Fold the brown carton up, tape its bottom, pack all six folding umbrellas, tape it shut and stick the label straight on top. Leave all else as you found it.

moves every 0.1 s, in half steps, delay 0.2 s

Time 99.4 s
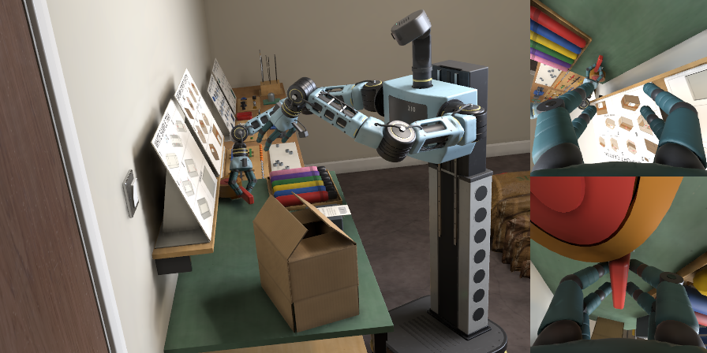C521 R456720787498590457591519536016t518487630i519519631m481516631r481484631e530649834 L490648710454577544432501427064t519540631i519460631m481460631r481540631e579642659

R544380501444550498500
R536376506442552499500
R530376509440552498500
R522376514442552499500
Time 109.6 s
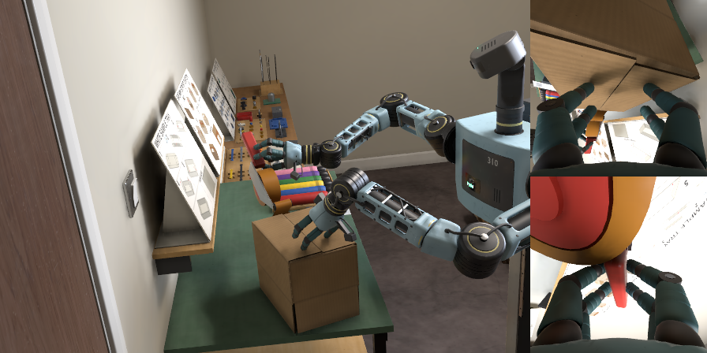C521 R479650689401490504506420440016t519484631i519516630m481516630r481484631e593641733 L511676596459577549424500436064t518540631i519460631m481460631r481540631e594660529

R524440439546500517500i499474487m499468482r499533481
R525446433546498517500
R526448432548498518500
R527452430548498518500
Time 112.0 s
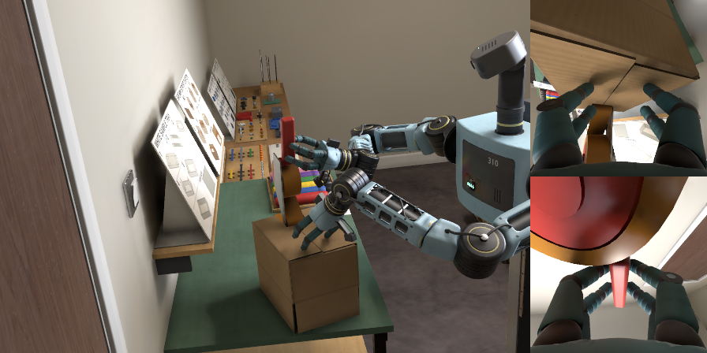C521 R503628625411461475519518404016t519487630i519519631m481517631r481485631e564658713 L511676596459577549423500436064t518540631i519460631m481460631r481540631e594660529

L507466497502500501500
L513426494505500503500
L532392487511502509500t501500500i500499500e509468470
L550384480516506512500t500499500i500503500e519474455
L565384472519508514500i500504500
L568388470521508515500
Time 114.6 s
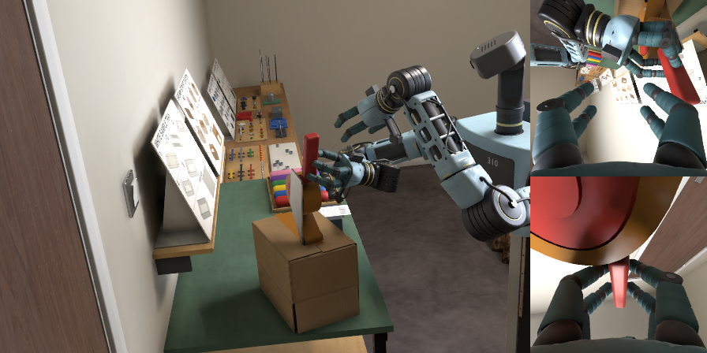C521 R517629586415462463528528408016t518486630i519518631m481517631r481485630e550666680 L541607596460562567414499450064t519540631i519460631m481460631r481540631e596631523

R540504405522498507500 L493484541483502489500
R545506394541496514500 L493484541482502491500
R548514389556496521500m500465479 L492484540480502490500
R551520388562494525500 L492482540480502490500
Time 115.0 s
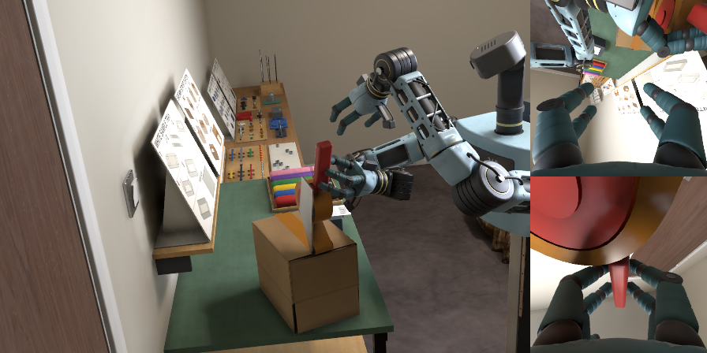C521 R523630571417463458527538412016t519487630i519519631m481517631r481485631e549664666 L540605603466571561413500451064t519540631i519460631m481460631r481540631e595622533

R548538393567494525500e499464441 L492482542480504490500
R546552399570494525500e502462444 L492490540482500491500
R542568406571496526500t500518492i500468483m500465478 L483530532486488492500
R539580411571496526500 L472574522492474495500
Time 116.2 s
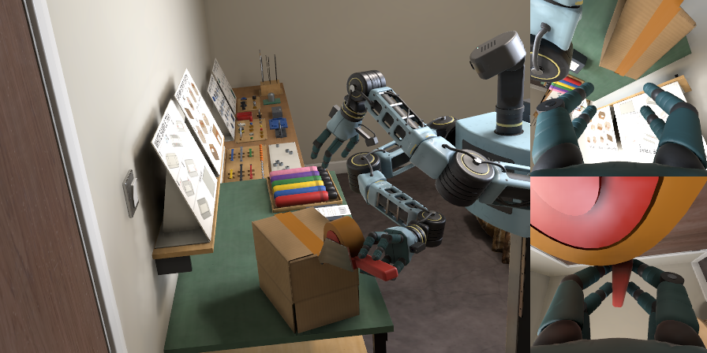C521 R539666530428496431502600491016t519488629i519520631m481517631r481485630e553656639 L525635613459584535436501423064t519540631i519460631m481460631r481540631e590627543

L458624514496456495500
L461622513498458496500
L469622511498468499500e491544522
R502496501503500502500 L480618506498478499500
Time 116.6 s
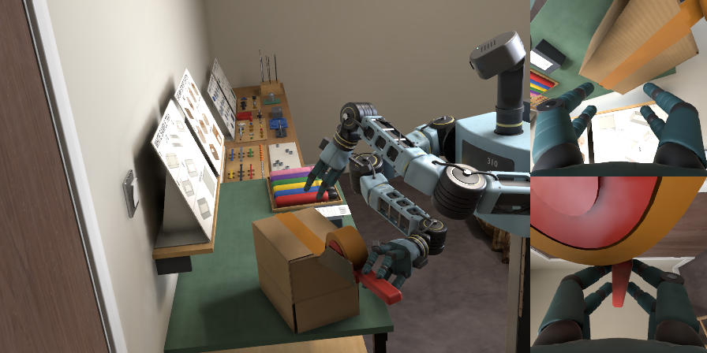C521 R539671529429501430501600501016t518488630i519520631m481517631r481485630e554656639 L518655615454586522457501410064t519540631i519460631m481460631r481540631e587635547

L492598502
L500570500
R503498499503500502500 L504540500
hold
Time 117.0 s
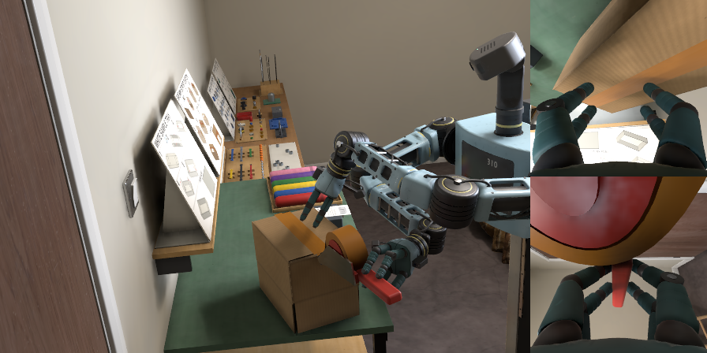C521 R539670529429501430500600501016t518488630i519520631m481517631r481485630e554656639 L514674616453587516469500405064t519540631i519460631m481460631r481540631e587642548

hold
L502506501500500500500
hold
hold
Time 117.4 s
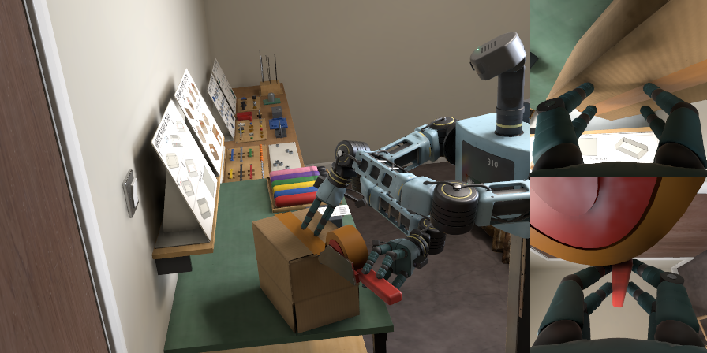C521 R539670529429501430500600502016t518488630i519520631m481517631r481485630e554656638 L514677616452586516469500405065t519540631i519460631m481460631r481540631e587643548

hold
hold
R500498504
hold
Li500501501
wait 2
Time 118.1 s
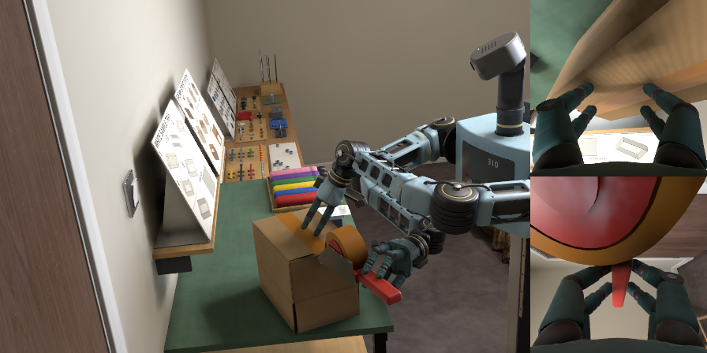C521 R539671530429501430500600502016t518488630i519520631m481517631r481485630e554656639 L514677616452586516469500405065t519540631i519460631m481460631r481540631e587643548

R499504513494502510500
R497510524488502516500t500516493i501466481m501464477r501529484e499514509
R494510532488502516500e496514518
R494504529e494504517 Lt500499501
R492500524e493498515
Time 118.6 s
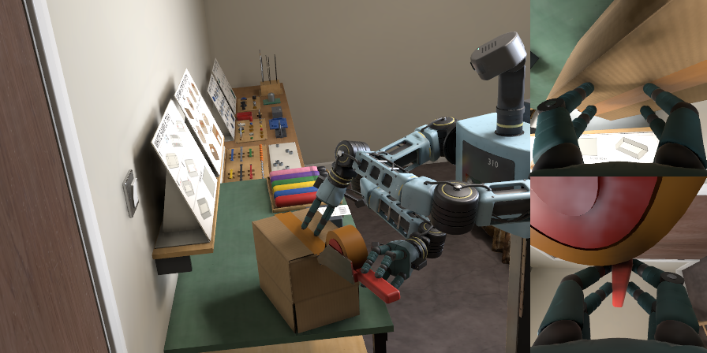C521 R539672532428493431494600496016t518488630i519520631m481517631r481485630e553658640 L514677616452587516469500405064t519540631i519460631m481460631r481540631e587642548

R494496517501500503500e493498515 Li500501500
R494500513e497498505 L500506500
R496506510e499500502 Li500502500
R497518508t500514494i501465481m501464476r501530484e502506497 Lt501501500
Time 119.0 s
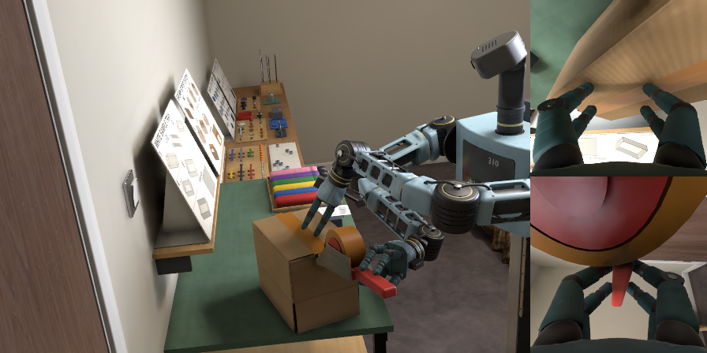C521 R538672535428491431493600494016t518489629i519521631m481517631r481485630e552658643 L514677615452586516469500405064t518539632i519459631m481460631r481540631e587642548

R499526506e503512499
R499534506e504514498
R499534506e504514498 Li500503500
R499536506e505514496 Lt501501500
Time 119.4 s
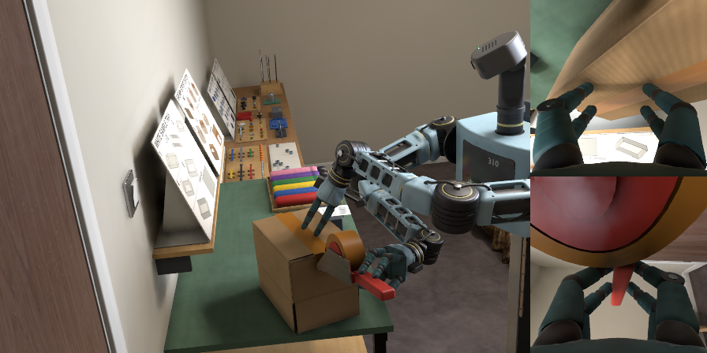C521 R538676535428490431493600493016t519489629i519521631m481517631r481485631e553660642 L514677615452586516469500405064t518539631i519459631m481460631r481540631e587642548

R497528508500502500500e504514500
R493492519484502495500e497508512 Lt501501500
R488448535466500486500e489502529
R483410546452500482500e482496543 Li500503500
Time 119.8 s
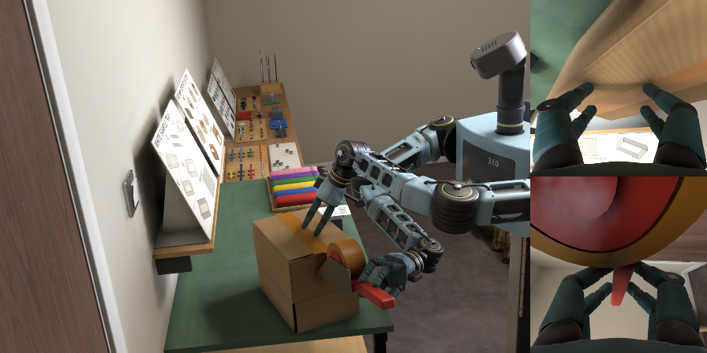C521 R538680536428489432494599491016t519489629i519521631m481517631r481485631e554663642 L514677616452586516469500405064t518540631i519459631m481460631r481540631e587642548

R480396551446500478500e482492543
R477396559443500478500e484494549 Lt501501500
R475402567443500478500e486498548 Lt501501500i500503500
R469410575443502478500e488502554
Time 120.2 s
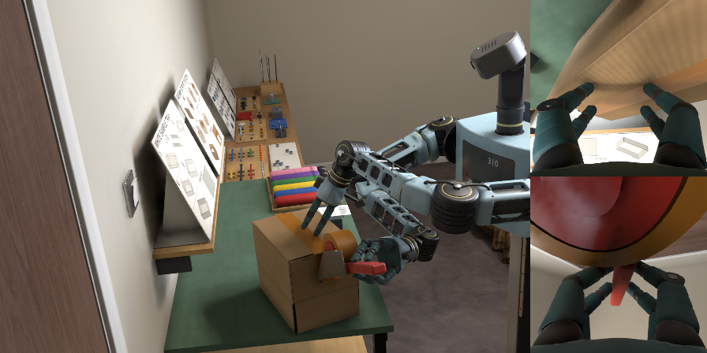C521 R534663545426477437508590457016t519489629i519521631m481517631r481485631e551662649 L514677616452586516469500405064t518540631i519460631m481460631r481540631e587642548

R471416576446502481500t499513495i501465481m501464477r501530485e490504553
R476434561457502485500e493502541
R487456536472502492500e496500521 Lt501500500
R501482498489500498500i501465481m501464476r501530485e502500489
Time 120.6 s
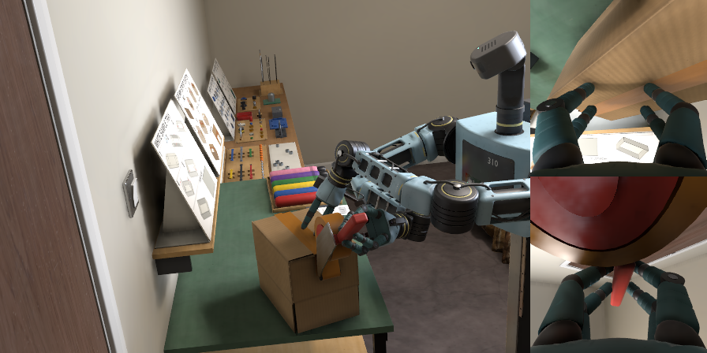C521 R529650556422469446518572433016t518489630i519521631m481517631r481485631e549663658 L514677616452586516468500405064t519541631i519461631m481460631r481540631e587642548

R514498466501500503500i501464480m501464476r501530484e507500462 L501500498
R520506453508500505500e510502454 L505468496500500500500t501499500
R520508456i501465480m501465477r501530484e509500459 L510430495500506500500
R518506467508500503500e507500469 L529394487502528501500t500499500i500499500
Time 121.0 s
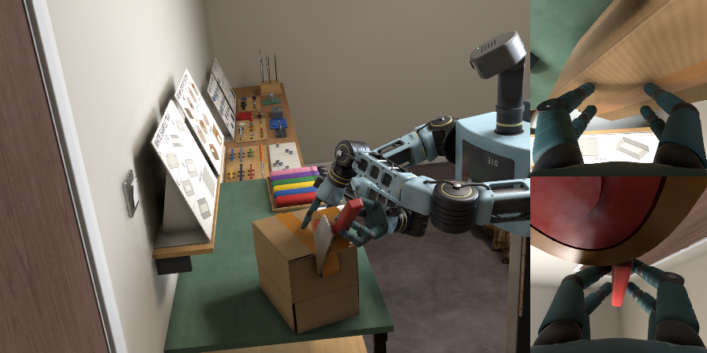C521 R531650552422467447517571431016t518488630i519520631m481516631r481485631e550663654 L514675616453587516468500405063t519541631i519462631m481460631r481540631e587642548

R516504475508500503500e507498474 L549378481502550501500
R515504476e506500480 L565374475501568503500t499500500i500498500
R513504475507500504500e507498478 L570372471502574504500
R510504476e507498478 L571374469502578501500
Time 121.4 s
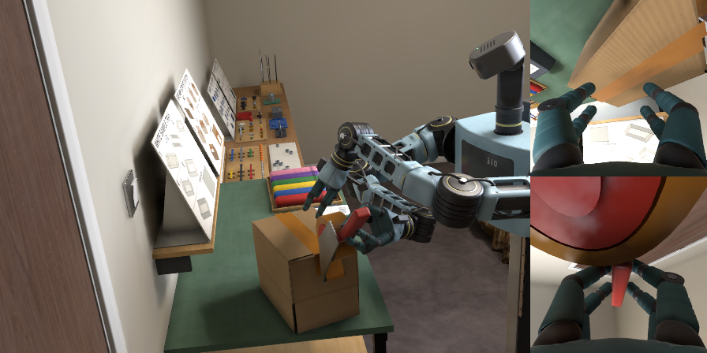C521 R533651548422468446516573433016t518488630i519520631m481516631r481485631e551664650 L520658613456586526449500414063t519540631i519461631m481460631r481540631e588636542

R512502477505500503500 L571374469502578501500
R511502479506500501500 L572374472502578501500
R514502478 L574374473502578501500
R511504479506498501500 L574374473503578499500
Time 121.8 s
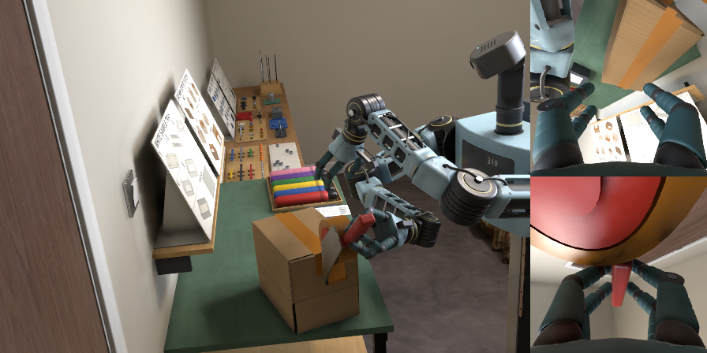C521 R534652543422468446515574435016t518488630i519520631m481516631r481485631e553664646 L533636608472585544415500448064t519540631i519460631m481460631r481540631e591630536

R513504480506498501500 L568380474503576499500
R508502486 L551414482502556501500
R506500494503500502500
hold
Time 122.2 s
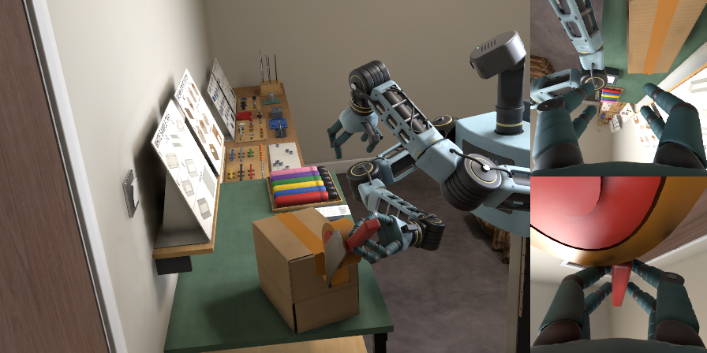C521 R536653540423469445516576436016t518488630i519520631m481516631r481485631e554664643 L542619604490585552402500480064t519540631i519460631m481460631r481540631e592623539

R502498501 L506494501
hold
L503498502
R496474510507500504500 L514500500503496499500t500490500i500505500m500510500r500490500
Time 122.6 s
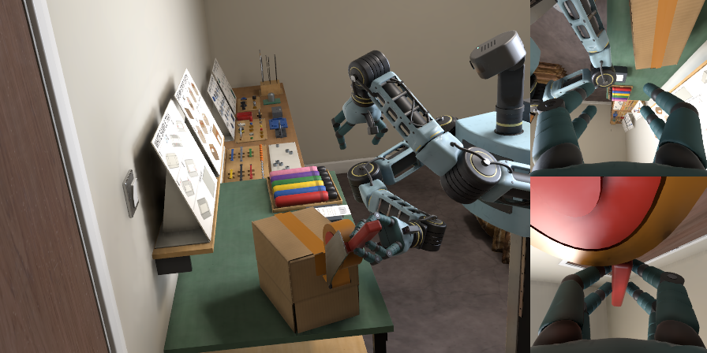C521 R536653540423469445515576436016t518488630i519520631m481516631r481485631e554664643 L544617604492585553401500486064t519540631i519460631m481460631r481540631e593621539

R488432523518500509500 L535500493506490501500
R478400547520502510500 L555500487510484504500t500495500i500505500m500505500r500495500
R468390570e465438575 L569500484510480504500t500497500i500505500m500504500r500496500
R462406594499502502500e470456590 L574502483511480505500i500505500e524528428
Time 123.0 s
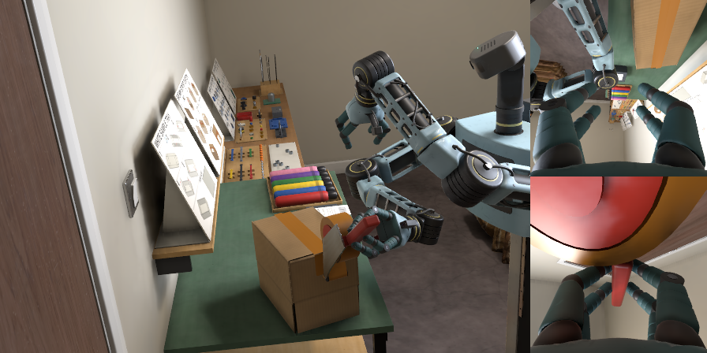C521 R534645543423470443513580441016t518488630i519520631m481516631r481485631e551659646 L547617603489583554402499481051t519532631i519465631m481467631r481533631e593624535

R455430613483502497500e479478602 L574502483510480504500t500498500i500503500m500504499r500496499e527524434
R452450626470502491500e488500606 L573502485512480503500t500494499i500508499m500510498r500490498
R449460631462504488500e496512613 L573502485511480502500t500499500i500502500m500501500r500499500
R450466634461504487500e505514609 L573502485512480503500t500501500
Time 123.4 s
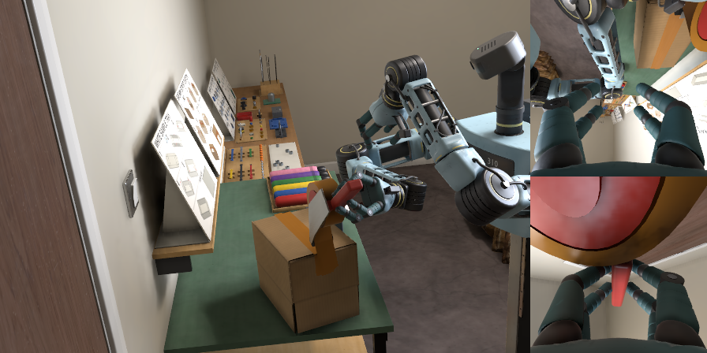C521 R527632559422469445514576437016t518488630i519520631m481516631r481485631e547654662 L559617600479579558405498469044t519529631i519469631m481472631r481528631e597629523

R450468634460504489500e512512609 L574502483511480502500
R451468635460504489500e519510609 L574502483512480503500
R450468634458504488500e525508610 L574502483510480504500
R450468634459502486500e533502606 L573502482510480504500m500499500r500501500
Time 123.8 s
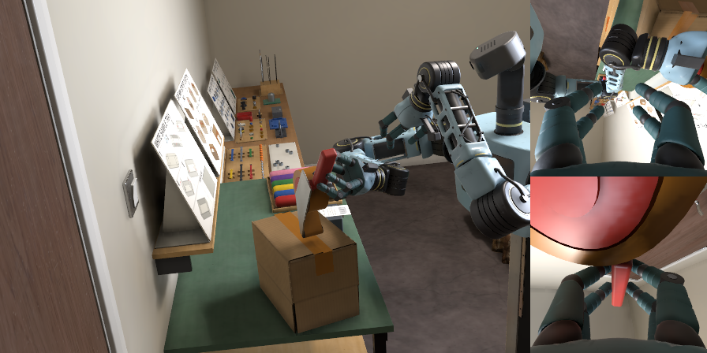C521 R517626584419463455518556420016t518488630i519520631m481516630r481485631e548656681 L572618597469574560410498456043t519530631i519471631m481471631r481529631e603632514

R450468634459502486500e539496607 L573502482510480504500
R451466635461504487500e545492599 L574502483512480503500
R451466635461504487500e549484595 L574502483512480503500
R453466617476500497500i501466481m501465477r501530484 L562502487511484502500
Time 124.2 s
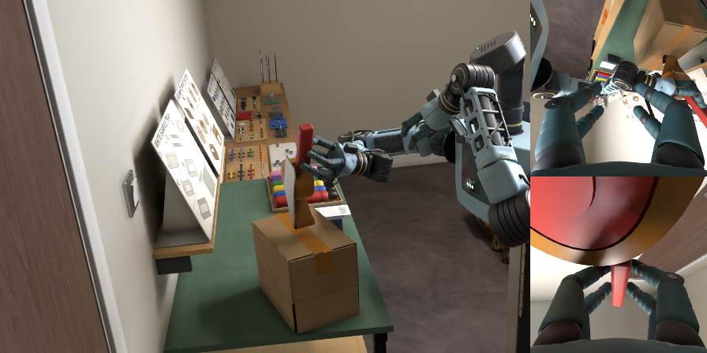C521 R508621606415461465522535409016t518487631i519519631m481516630r481484631e554656699 L583618594460569560416499446043t519530631i519471631m481470631r481530631e609633507

R459468588505490515500
R462482568535484527500 L519500496
R466508566556484531500t500516493i501467482m501466478r501531484
R468538577571486523500
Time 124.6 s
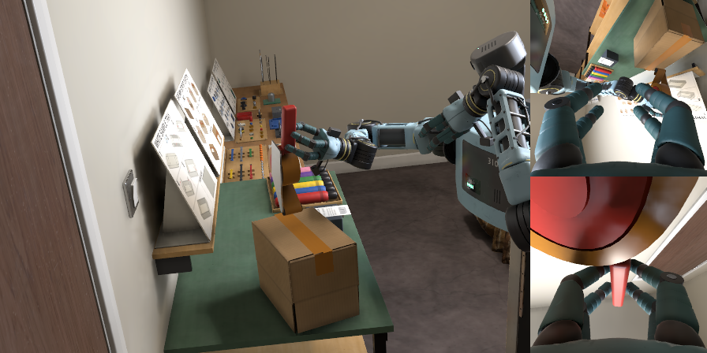C521 R501617621420456459524539411016t518487631i519519630m481516630r481484631e564652714 L589618593456566560419500441043t519530631i519471631m481470631r481530631e613633504

R471564588578490515500
R475580593578492504500
R476590596576494496500
R476596591571494488500i501467482m501466478r501532483
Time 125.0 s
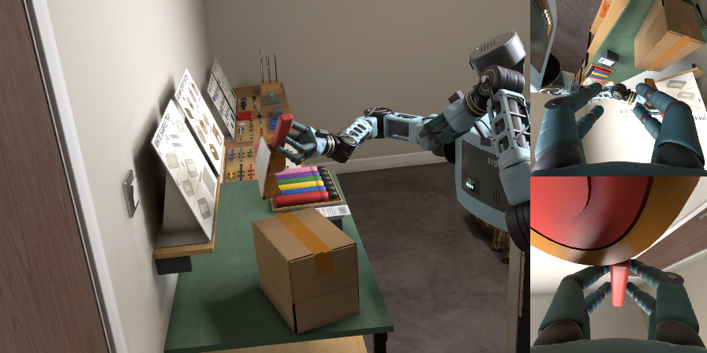C521 R497626633426468441524569432016t518487631i519519630m481516630r481484631e581647728 L589618593456567560419500441043t519530631i519471631m481470631r481530631e613633504

R477600589566494485500
R479602586562494480500i501467481m501466478r501531483
R482602585558494475500
R483604584556492471500
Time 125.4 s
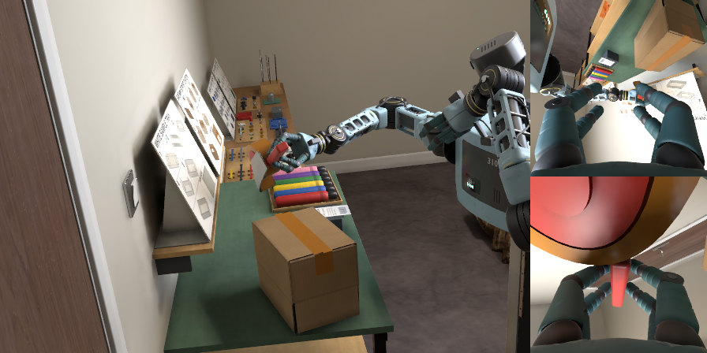C521 R492642647427498432532587462016t518487631i519519630m481515630r481484631e592642733 L589618593456567560419500441043t519530631i519471631m481470631r481530631e613633504

R484606582552490469500
R486608579550488465500
R486610576549488460500
R487606570547486454500
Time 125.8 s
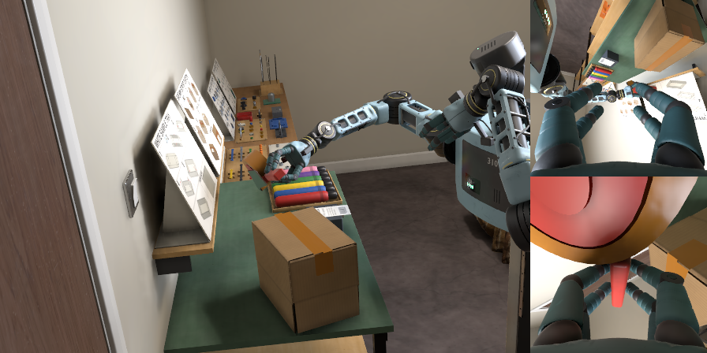C521 R489661660433530432549587490016t518487631i519519630m481515630r481484631e594640733 L589618593456567560419500441043t519530631i519471631m481470631r481530631e613633504

R487602563547486447500
R488596556546488441500
R488592549544488438500
R487590546540490436500t500517492i501467482m501467479r501532483
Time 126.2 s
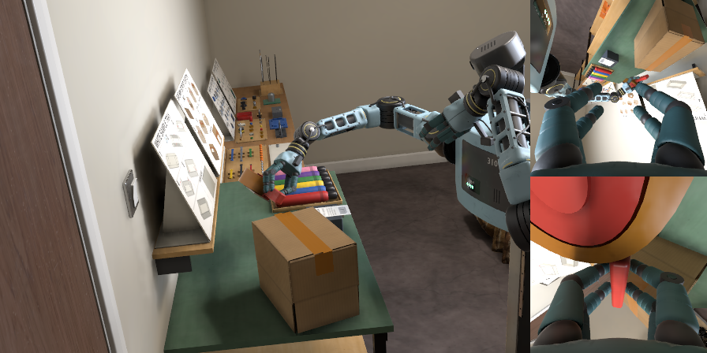C521 R487679671453563438571569516016t518487631i519519630m481515630r481484631e585645730 L589618593456567560419500441043t519530631i519471631m481470631r481530631e613633504

R486594541539492434500
R489602536534494441500
R493612533529494454500i501468482m501467480r501532483
R496596526521496471500
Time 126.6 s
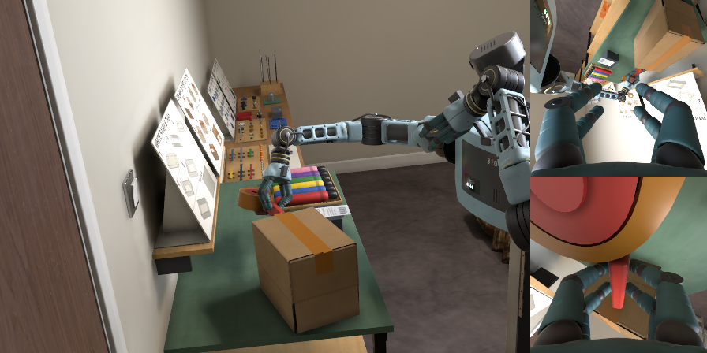C521 R485696679484586451589534530016t519486631i519518630m481515630r481483631e569656719 L589618593456567560419500441043t519530631i519471631m481470631r481530631e613633504

R499560516
hold
Ri501469483m501468480r501532483
Ri501469483m501468480r501532483
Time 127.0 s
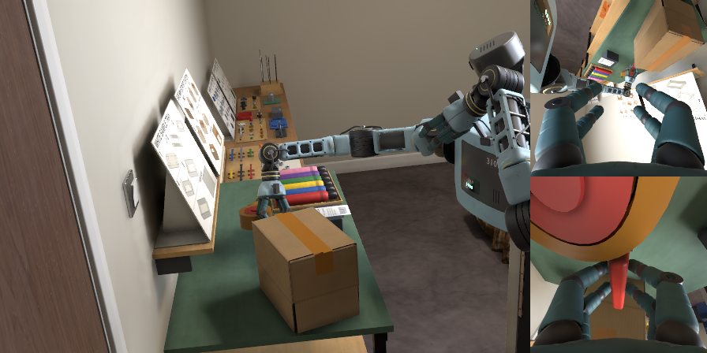C521 R484710683497591458592519534016t518486631i519518630m481515630r481483631e563659711 L589618593456567560419500441043t519530631i519471631m481470631r481530631e613633504

Ri501469482m501468480r501532482
Ri501469482m501468480r501532482
R503496499503500502500i501469482m501468480r501532482
Rt499519492i501469483m501468481r501532483 B500498500
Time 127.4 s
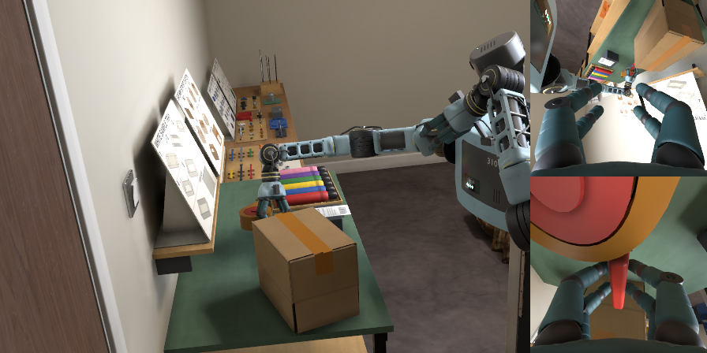C521 R484710683497591458592519534016t518486631i519518630m481515630r481483631e563659711 L589618593456567560419500441043t519530631i519471631m481470631r481530631e613633504

Ri501469483m501468481r501533483 B499493500
R503496499t500519491i501469483m501468481r501533482 B497485501
Ri501470483m501468481r501533482 B496477502
B495470502
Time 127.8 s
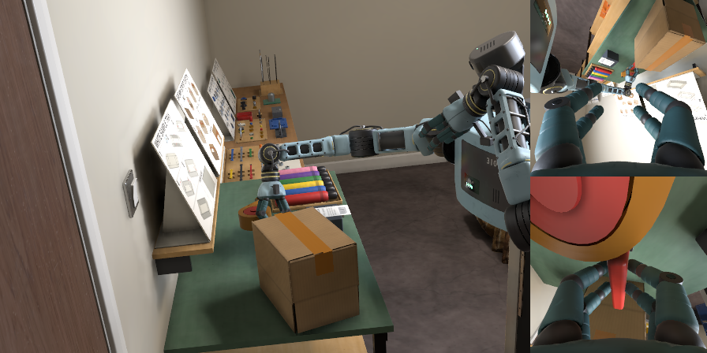C521 R484709685497591459592519534016t518485631i519517630m481515629r481483631e562659714 L588618595456566561419501441043t519530631i519471631m481470631r481530631e613633507

B494462502
B492456502
B491450503
Ri501470483m501469481r501533482 B491445503
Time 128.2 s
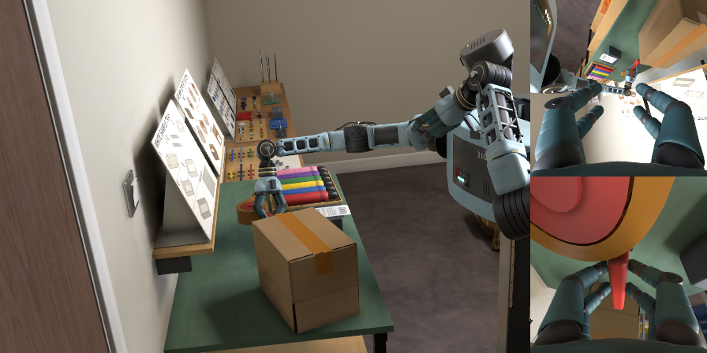C521 R481710699497591459592519535016t518485631i519517630m481515629r481483631e559659728 L586618610456567560420500440043t519530631i519471631m481470631r481530631e611633521

B490440503
R502496501 B489437503
Ri501470484m501469482r501533482 B489435504
Ri501470484m501469482r501533482 B489433504
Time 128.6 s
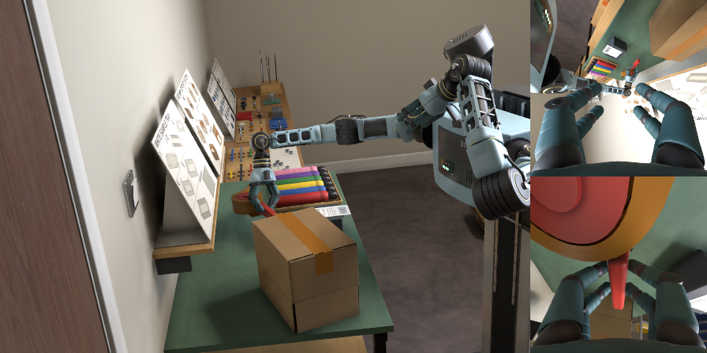C521 R476710722498591459592519536016t518485631i519517630m481515629r481483631e554659752 L581618634455567560420500440043t519530631i519471631m481470631r481530631e607633545

Ri501470484m501469482r501533482 B489433504
Ri501470484m501469482r501533482 B488434504
Rt500520490i501470483m501469482r501533481 B489435504
Ri501470483m501469482r501533481 B489437503
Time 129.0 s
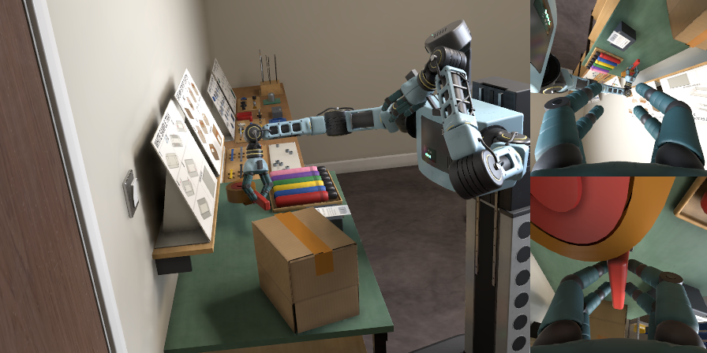C521 R469710748498591459591519537016t518485631i519517630m481515629r481483631e547659778 L576618661455567559421500439043t519530631i519471631m481470631r481530631e603633572

Ri501470483m501469482r501533481 B490441503
Ri501470483m501469482r501533481 B491446503
Ri501470483m501469482r501533481 B492451503
Ri501470483m501469482r501533481 B493457502
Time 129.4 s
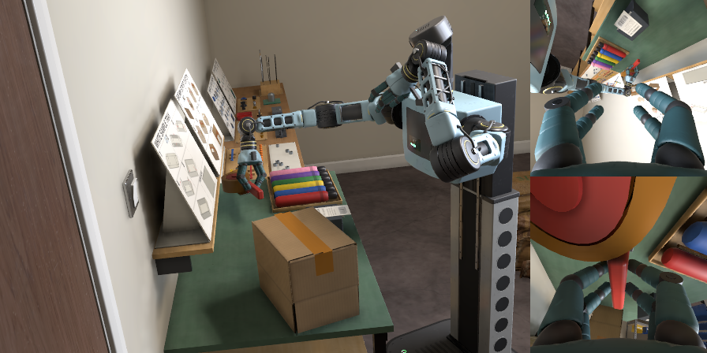C521 R464710771498591459591519538016t518485631i519517630m481515629r481483631e541659802 L571618685454567559422500438043t519530631i519471631m481470631r481530631e599633596

Ri501470483m501469482r501533481 B494464502
Ri501470483m501469482r501533481 B495471502
Ri501470483m501469482r501533481 B496478501
Ri501470484m501469483r501533481 B497486501
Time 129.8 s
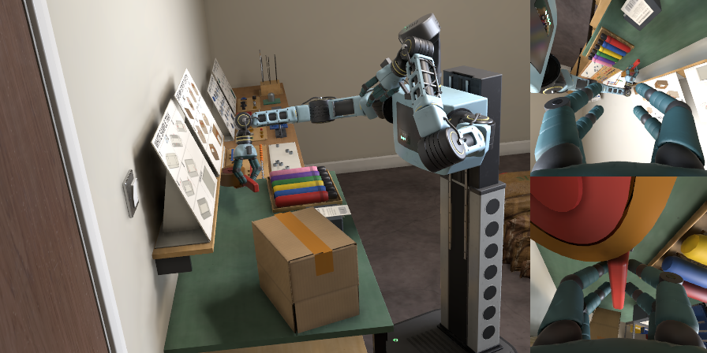C521 R459710787499591459590519538016t518485631i519517630m481515629r481483631e537659817 L568618701454567558422500437043t519530631i519471631m481470631r481530631e597634612

Ri501470484m501470483r501533481
Ri501470484m501470483r501533481
Ri501470484m501469483r501533481
Ri501470484m501469483r501533481
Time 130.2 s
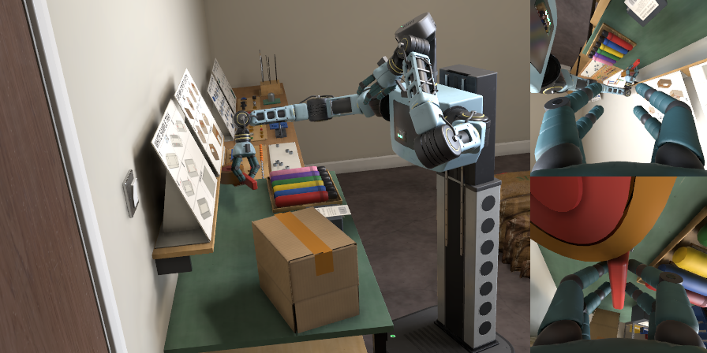C521 R459710789499591459590519538016t518485631i519518630m481515630r481483631e536659820 L568618703454567558422500437043t519530631i519471631m481470631r481530631e596634615

Ri501470484m501470483r501533481
Rt500520490i501470484m501469483r501533481
Ri501470484m501470483r501533481
Ri501470484m501470483r501533481
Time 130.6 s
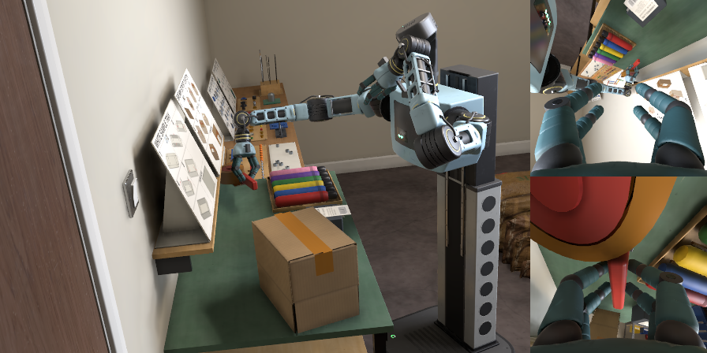C521 R459710789499591459590519538016t518485631i519518630m481515630r481483631e536659820 L568618704454567558422500437043t519530631i519471631m481470631r481530631e596633615

Ri501470484m501470483r501533481
Ri501470484m501470483r501533481
Ri501470484m501470483r501533481
Ri501470484m501470483r501533481
